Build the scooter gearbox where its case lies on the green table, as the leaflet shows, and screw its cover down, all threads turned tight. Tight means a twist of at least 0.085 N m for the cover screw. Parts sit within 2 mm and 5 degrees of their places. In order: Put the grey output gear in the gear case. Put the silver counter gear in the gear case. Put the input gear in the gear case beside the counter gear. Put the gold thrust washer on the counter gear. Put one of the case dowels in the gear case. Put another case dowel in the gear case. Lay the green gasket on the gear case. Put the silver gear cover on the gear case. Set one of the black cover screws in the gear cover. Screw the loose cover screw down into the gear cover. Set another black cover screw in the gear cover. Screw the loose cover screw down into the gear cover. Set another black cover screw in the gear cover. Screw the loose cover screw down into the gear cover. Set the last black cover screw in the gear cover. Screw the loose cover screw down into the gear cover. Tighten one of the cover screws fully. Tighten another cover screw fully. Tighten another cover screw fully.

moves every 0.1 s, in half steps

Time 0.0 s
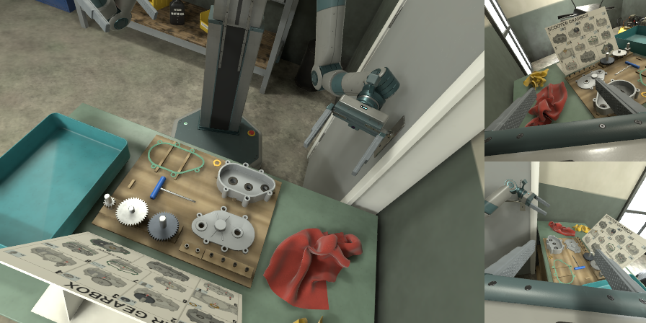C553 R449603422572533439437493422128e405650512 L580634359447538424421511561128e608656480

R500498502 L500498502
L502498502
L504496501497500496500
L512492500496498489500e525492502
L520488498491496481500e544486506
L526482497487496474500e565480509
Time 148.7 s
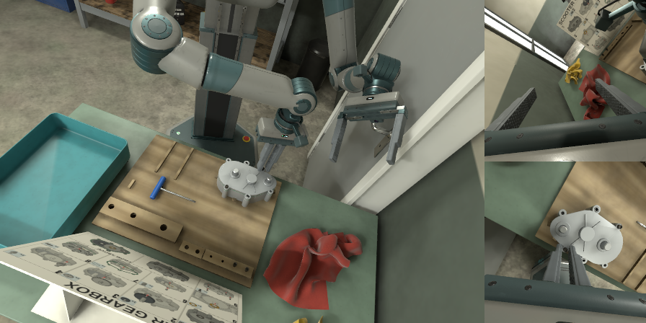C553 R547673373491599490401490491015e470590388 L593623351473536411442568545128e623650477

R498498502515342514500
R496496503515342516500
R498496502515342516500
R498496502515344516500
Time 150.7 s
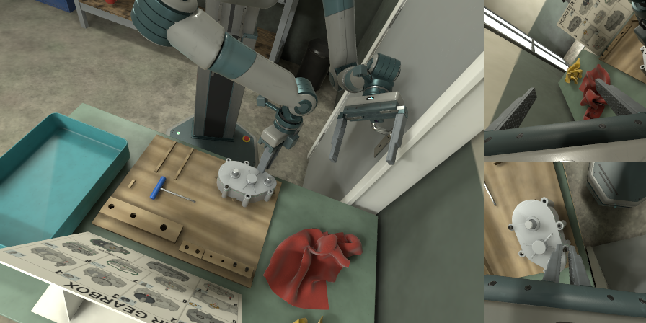C553 R547673373491599491567513573015e475571384 L593623350473536411442568545128e623650477

hold
R498498502495546495485
R498498502490592492500
R498498502487632486500
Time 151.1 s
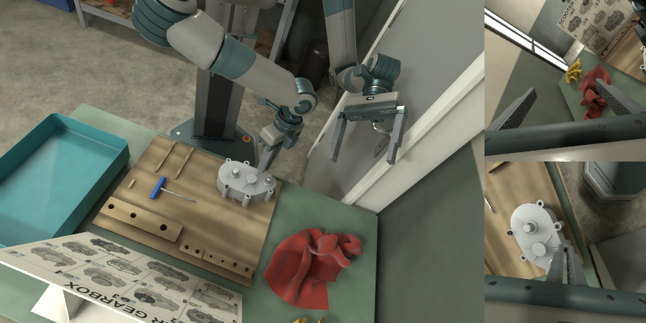C553 R547673373491599491579513560008e475571384 L593623350473536411442568545128e623650477

R498498502485646486500
R498498502485652484500
R498498502485654486500
R498498502485656484500
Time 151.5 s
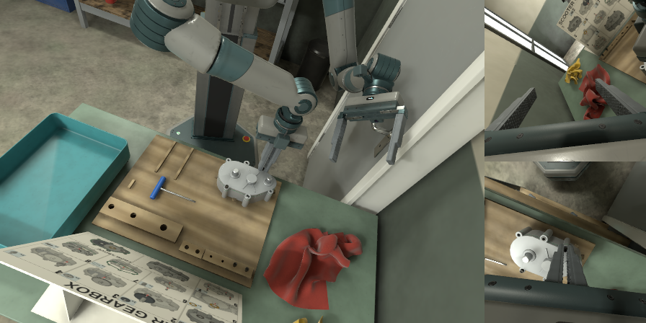C553 R547673373491599490599509493008e474575385 L593623350473536411442568545128e623650477

R498498502485656484500
R498498502485658482500e494524503
R498498502485658482500
R498498502485658482500
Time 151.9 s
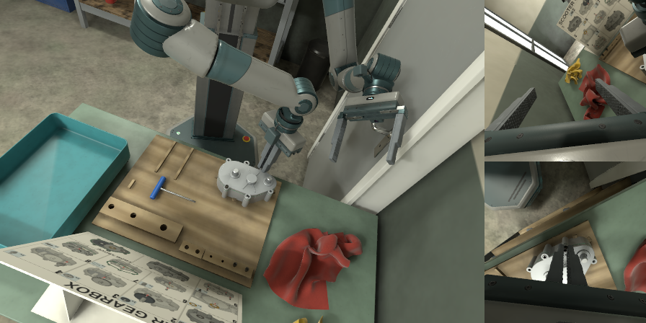C553 R547672373490599490560498420008e473578385 L593623350473536411442568545128e623650477

R498498502485658484500
R498498502485658484500
R498500502485658484500
R498500502485658484500
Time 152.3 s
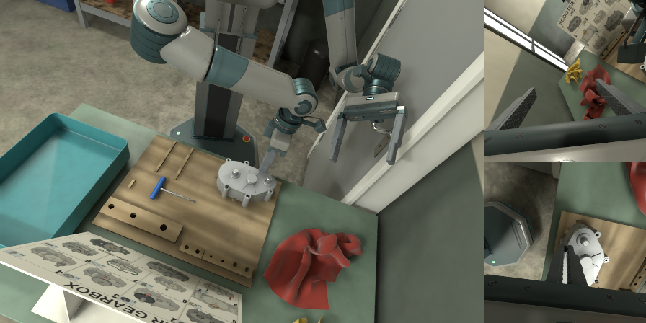C553 R547672373490599491466488407008e471583386 L593623350473536411442568545128e623650477

R498500502485658484500
R498500502485658484500
R498500502483658485500
R498500502483658485500
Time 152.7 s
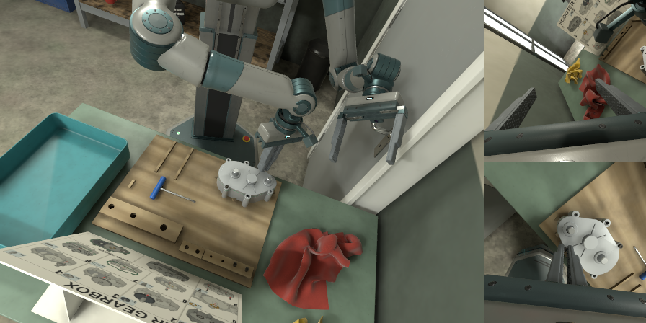C553 R547672373491599491411488456008e470589387 L593623351473536411442568545128e623650477

R498500502485658484500
R498500502485658484500
R498500502487658484500
R498500502485658484500
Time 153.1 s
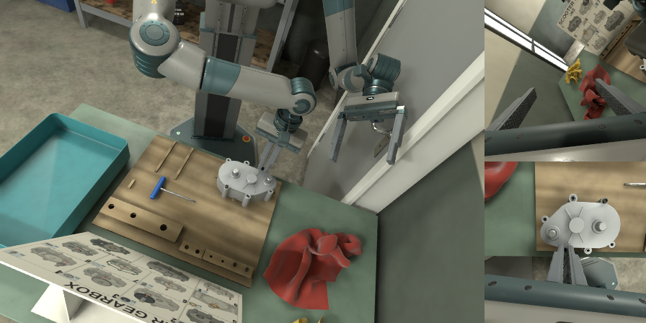C553 R547673373491599490409496541008e469596390 L593623350473536411442568545128e623650477

R498500502487654484500e499544518
R498500502490618488500
R498500502493572493500
hold
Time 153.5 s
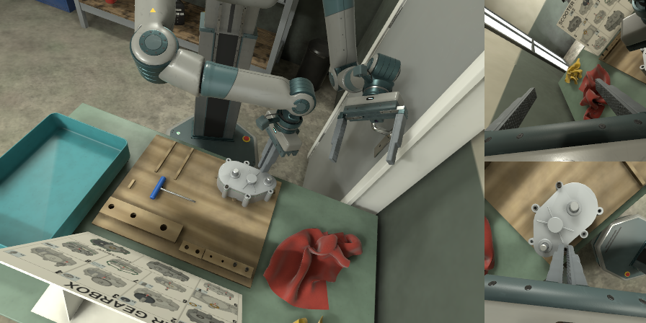C553 R547673373491599491463505593008e469602392 L593623350473536411442568545128e623650477

R498500502498510498500
hold
hold
R498500502505452503510
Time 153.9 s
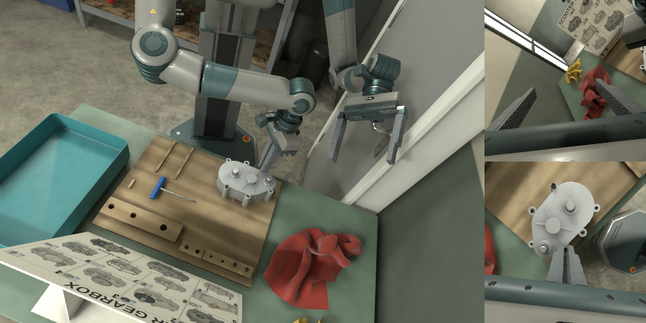C553 R547673373491599490471507596008e469602392 L593623350473536411442568545128e623650477

R498500502510404508507
R498500502512362512500
R498496500513348514500
R498496500513344514500
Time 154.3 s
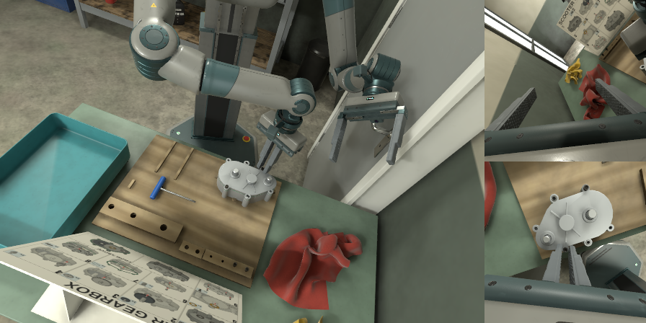C553 R547673373491599491422499563015e469597390 L593623350473536411442568545128e623650477

R496496501515342516500
R496498503515342516500
R498498502515342516500
R498498502515342514500
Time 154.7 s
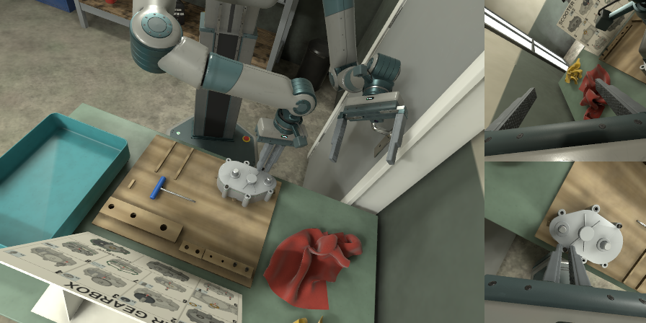C553 R547673373491599491402489481015e470590388 L593623350473536411442568545128e623650477

R498496502515342514500
R498496502515342514500
R498496502515342516500
R498498500515342516500
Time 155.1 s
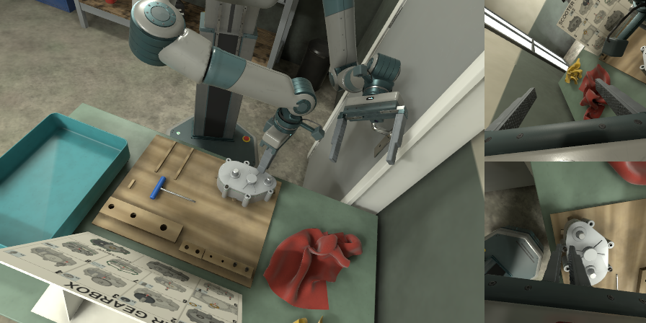C553 R547673373491599490453487413015e471584386 L593623350473536411442568545128e623650477

R498498502515344516500
R498498500515344514500
R498498502515344514500
R496496501515342514500
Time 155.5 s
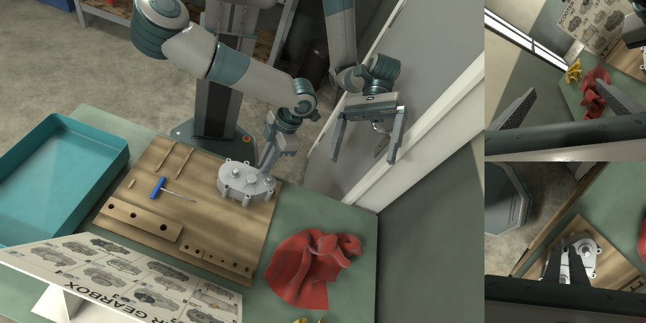C553 R547673373491599490536494407015e472579385 L593623350473536411442568545128e623650477

R498498502515342516500
R498498502515342516500
R498498502513342516500
R498498502515342516500
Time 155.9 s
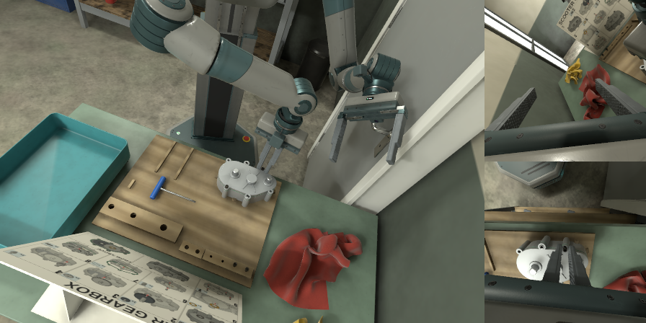C553 R547673373491599491590504457015e474575385 L593623350473536411442568545128e623650477

R496498503515342514500
R498496500515344514500
R496498503513352514500
R498498502508390511500
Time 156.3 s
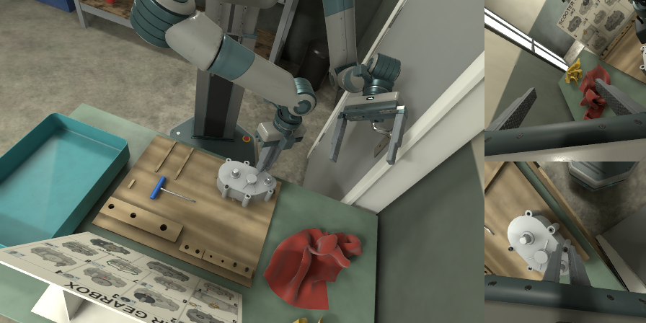C553 R547673373491599491586512550015e474571384 L593623350473536411442568545128e623650477

R498498502505436507500
hold
hold
hold
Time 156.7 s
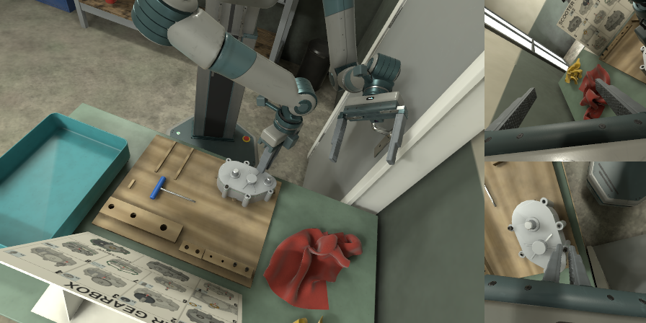C553 R547673373491599490568513572015e475571384 L593623351473536411442568545128e623650477

hold
R498498502495546495485
R498498502490592490500
R498498502487632486500
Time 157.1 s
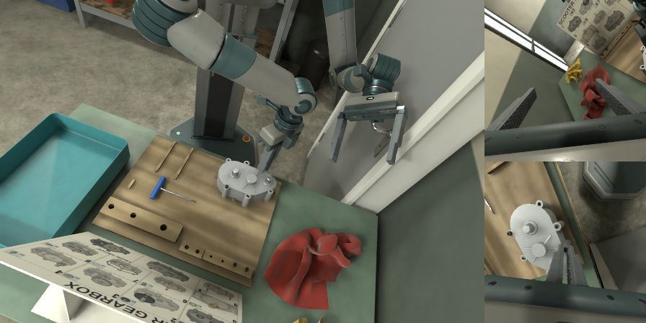C553 R547673373491599490580513559008e475571384 L593623350473536411442568545128e623650477

R498498502487648484500
R498498500487654484500
R498498500487656484500
R498498500485658486500
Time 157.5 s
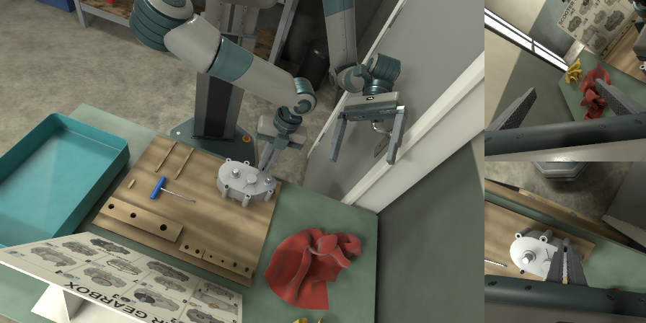C553 R547673373491599491598507480008e474575384 L593623350473536411442568545128e623650477

R498498500485658484500e496520503
R498498502485658484500
R498498502485658484500
R498498502485658484500
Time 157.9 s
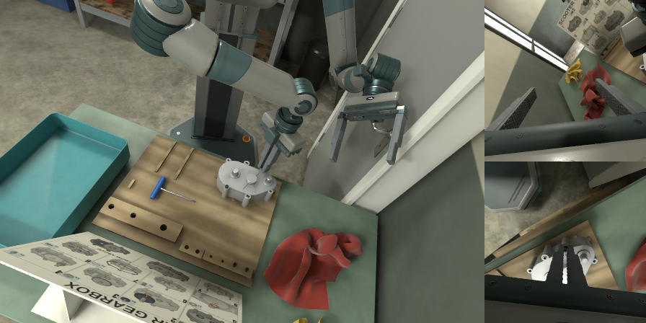C553 R547673373491599491558498418008e473578385 L593623351473536411442568545128e623650477

R496498503485658484500
R496500503483658485500
R496500503483656485500
R496500503485656484500
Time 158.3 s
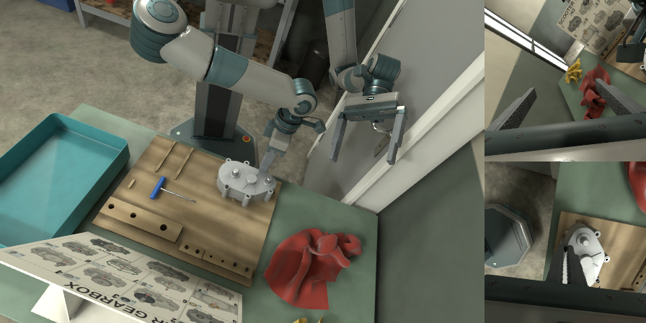C553 R547673373491599491464488407008e471583386 L593623350473536411442568545128e623650477

R496500503485656484500
R498500502485658484500
R498500502485658486500
R498500502485658486500
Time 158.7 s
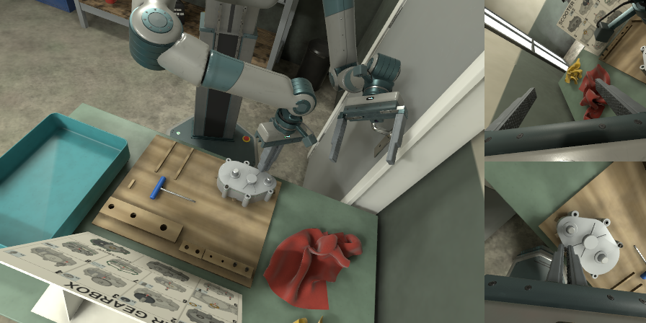C553 R547673373491599491410488458008e470588387 L593623350473536411442568545128e623650477

R498500502485658484500
R498500502485658484500
R498500502485658484500
R498500502487658484500
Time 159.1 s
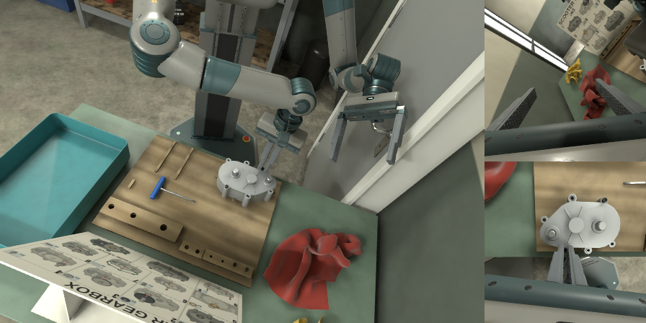C553 R547673373491599490409496542008e469595389 L593623350473536411442568545128e623650477

R498500502487652484500
R498500502490614488500
hold
hold
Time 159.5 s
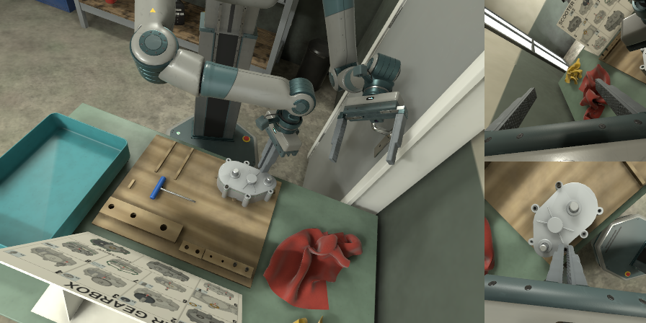C553 R547673373491599491464505593008e469602392 L593623350473536411442568545128e623650477

R498500502498508498500
hold
hold
R498500502500500500500
hold
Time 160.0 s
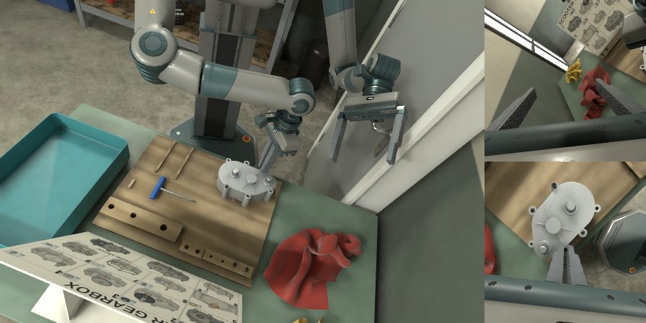C553 R547673373491599491470506595008e468602392 L593623351473536411442568545128e623650477

hold
hold
R498498502503456504510
R498498502508412509507
R498498502510376512500
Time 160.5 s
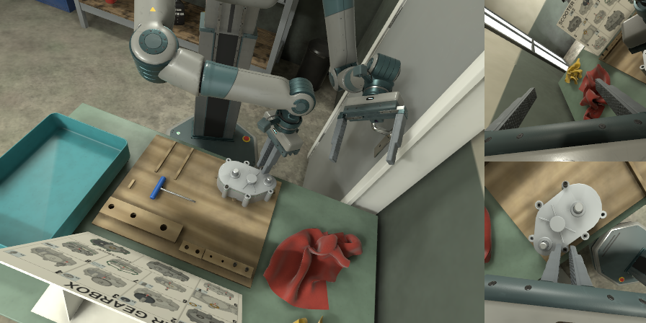C553 R547673373491599490447503584015e468601392 L593623350473536411442568545128e623650477

R498496500513364514500
R498496502512360512500
R498496500514358512500
R498498502514358512500
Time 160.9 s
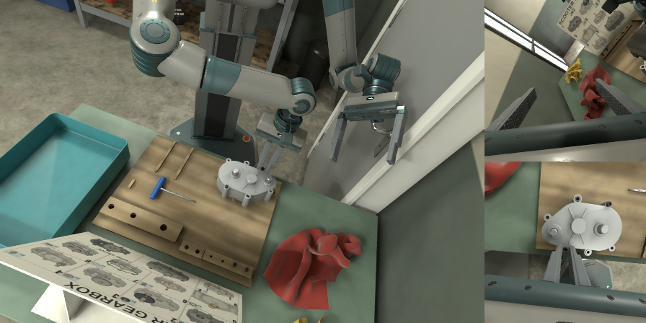C553 R547673373491599491403494524015e469594389 L593623351473536411442568545128e623650477

R496498501513358514500
R498498502513358514500
R498496502513358514500
R498498502513358514500
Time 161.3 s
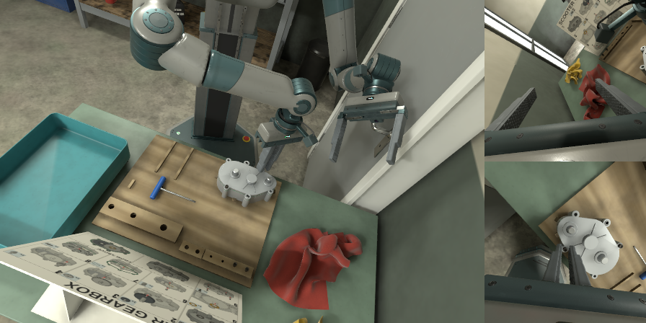C553 R547673373491599490415487448015e470588387 L593623350473536411442568545128e623650477

R498498502512358512500
R498498502514358512500
R498496502515360514500
R498498502513360514500
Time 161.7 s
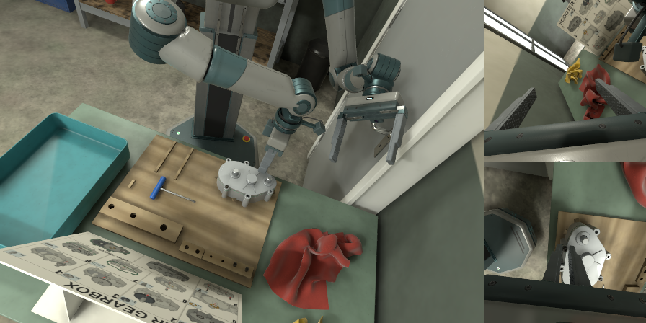C553 R547673373491599491477489403015e471583386 L593623350473536411442568545128e623650477

R498496502512366512500
R496498503510402508500
R498498500505444505500
R496498501
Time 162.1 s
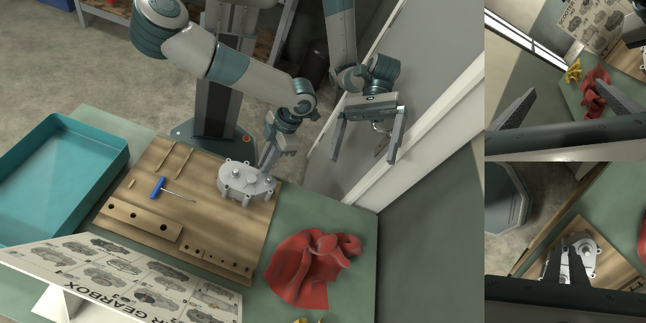C553 R547673373491599491529494404015e472579385 L593623351473536411442568545128e623650477

hold
R498498502500498500500
hold
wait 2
R498498502495544495485
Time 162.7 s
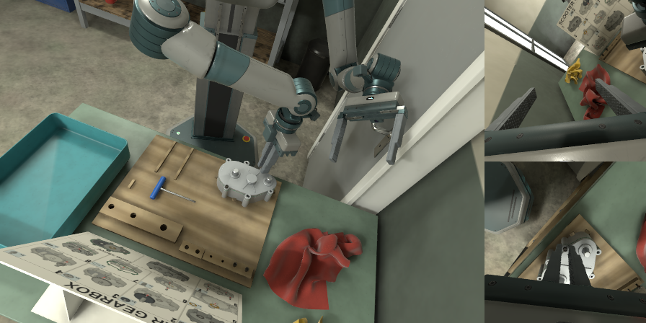C553 R547673373491599490530494405015e472579385 L593623350473536411442568545128e623650477

R498498502492586491500
R498498502490622488500
R496498503487636486500
R498498502487640486500e495524505
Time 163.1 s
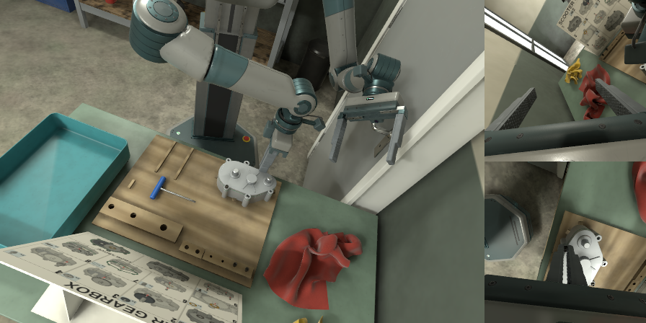C553 R547673373491599491487490401008e471582386 L593623350473536411442568545128e623650477

R498498502485642486500
R498498502487640486500
R498498502487640486500
R498498502487640486500
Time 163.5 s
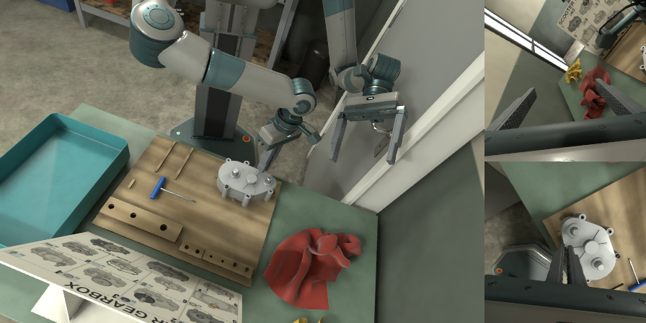C553 R547673373491599491416488448008e470586387 L593623350473536411442568545128e623650477

R498498502487642486500
R498498502488642488500
R498498502487642486500
R498498502487640486500
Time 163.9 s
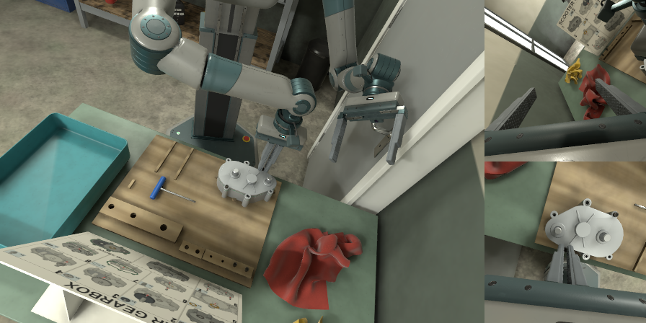C553 R547673373491599491403493523008e469592388 L593623350473536411442568545128e623650477

R498498502487634486500
R498498502490598490500
R498498502495556495500
hold
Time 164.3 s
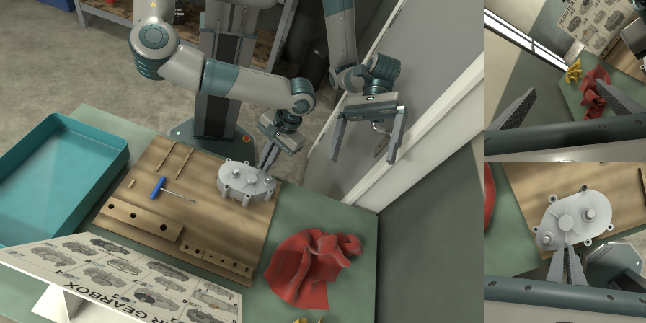C553 R547673373491599490431501572008e469597390 L593623350473536411442568545128e623650477

hold
hold
hold
R498500502500500500513
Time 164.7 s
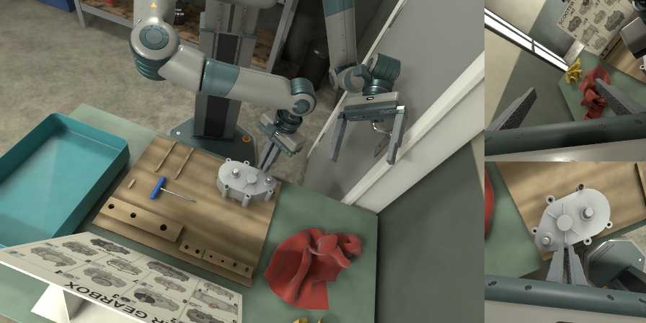C553 R547673373491599491435501576013e469597390 L593623350473536411442568545128e623650477

hold
hold
hold
R496488501
R496470501
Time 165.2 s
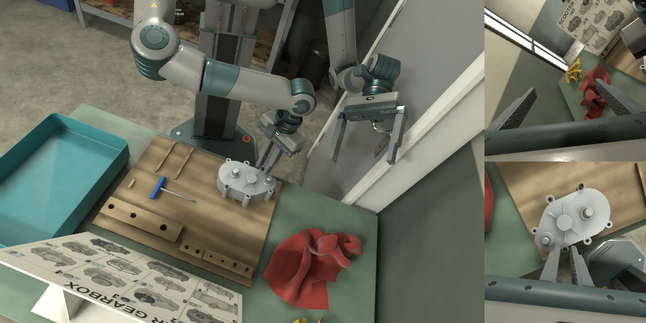C553 R547672373491599491435501576021e469598390 L593623350473536411442568545128e623650477

R494456487496492499500
R490452465492478499500
R480460433486458501500
R471474396478436502500
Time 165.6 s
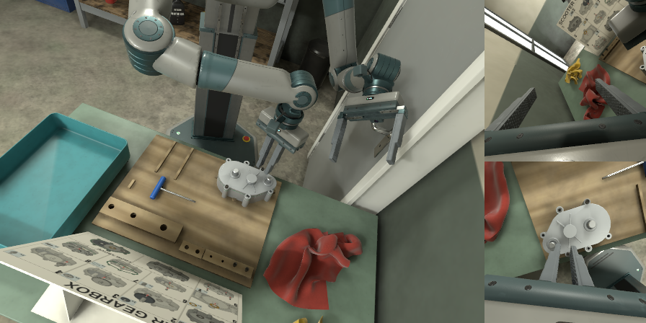C553 R545666367493599485425505566021e467593388 L593623351473536411442568545128e623650477

R464486368472422503500
R461492353468412504500
R463494350466408502500
R463494350466406502500e431466488
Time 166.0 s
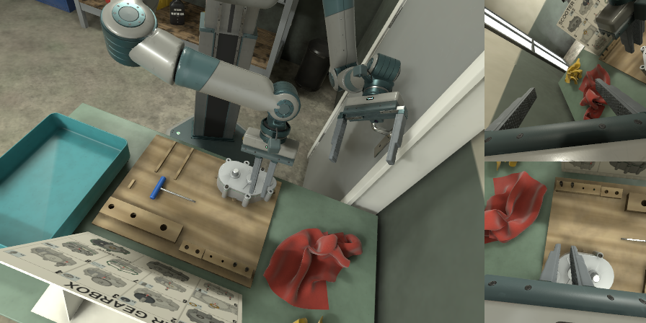C553 R540665344502595468403510523021e458586385 L593623350473536411442568545128e623650477

R463494352466406502500
R463492352466408502500
R466494356466408502500
R466494360468410502500e457484500
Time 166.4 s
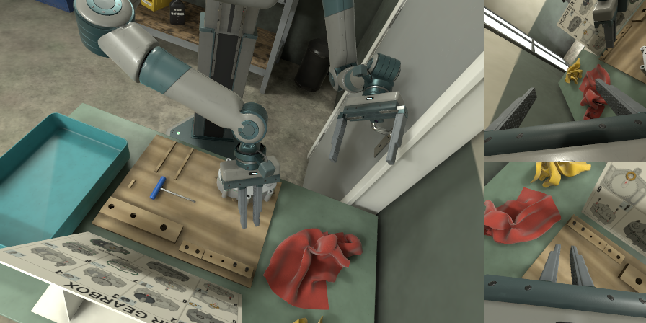C553 R535664320520588457405508471021e447582384 L593623350473536411442568545128e623650477

R469502374470418501500e474488501
R473516393474432501500
R480532422480450500500
R488546453486468499500
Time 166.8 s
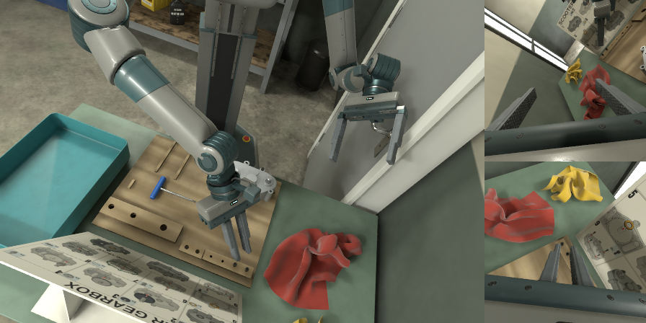C553 R531668304535583457421501438021e445582384 L593623350474536411442568545128e623650477

R494550479
R497540492
R498526500
hold
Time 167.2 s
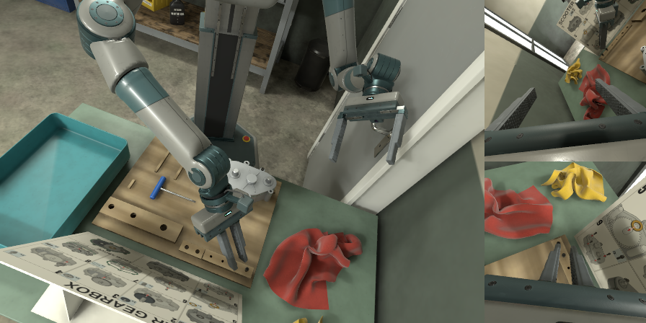C553 R530674301538582456424500434021e447587386 L593623350473536411442568545128e623650477

hold
hold
hold
hold
R498516502
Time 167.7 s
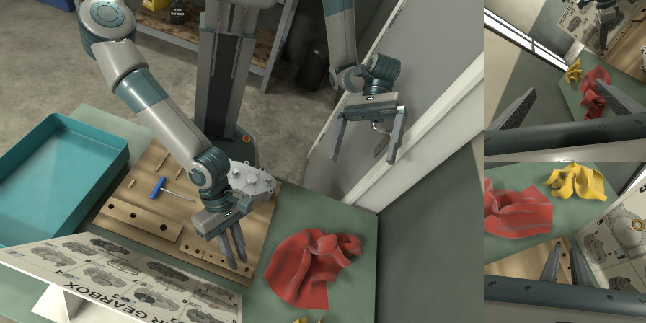C553 R530675302538581456424500435021e447588386 L593623350473536411442568545128e623650477

R498534502
R499540504
R498530502
R498514502
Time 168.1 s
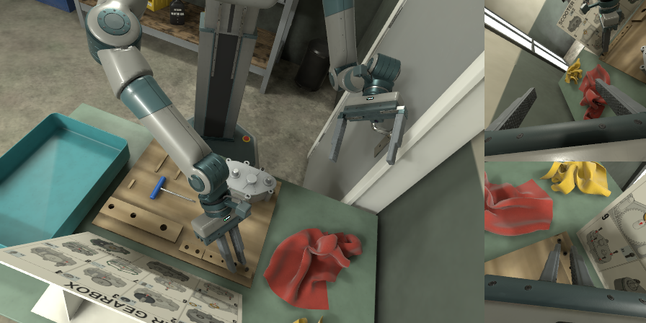C553 R530680302538582456424500435021e449591387 L593623350473536411442568545128e623650477

hold
hold
hold
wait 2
R498496502500500500479
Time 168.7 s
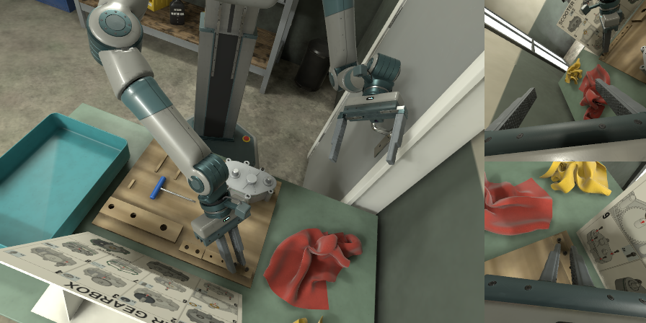C553 R530681302538582456424500435021e449592387 L593623350473536411442568545128e623650477

hold
hold
hold
R499494504
R499490504
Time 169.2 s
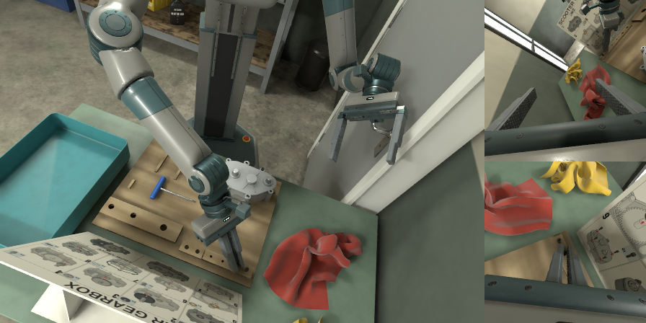C553 R530681302538582456424500435008e449592387 L593623350473536411442568545128e623650477

R497484505
R496478503
R496464503
R498446502
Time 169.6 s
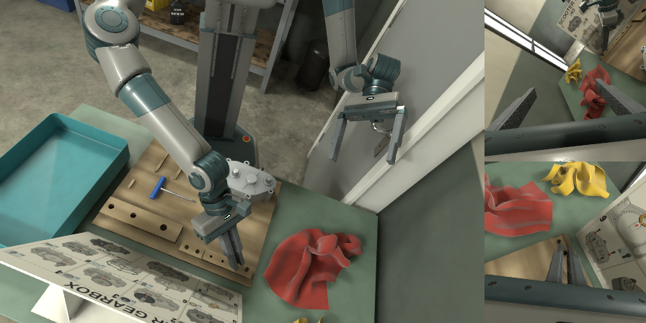C553 R530677302538582456424500435008e448590387 L593623350473536411442568545128e623650477

R501424506500498500500
R504406513
R512408534502494500500
R524426563502492500500
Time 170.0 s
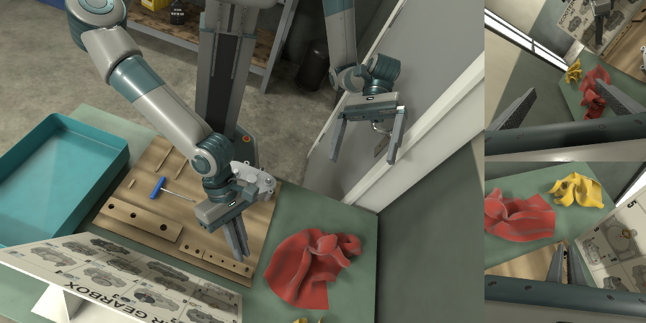C553 R531664304538582457425500433008e443582385 L593623350473536411442568545128e623650477

R540452596502486500500e471464495
R550476621500484500500e477480498
R559488634500482500500e484490501
R562496641500480500500e492502501
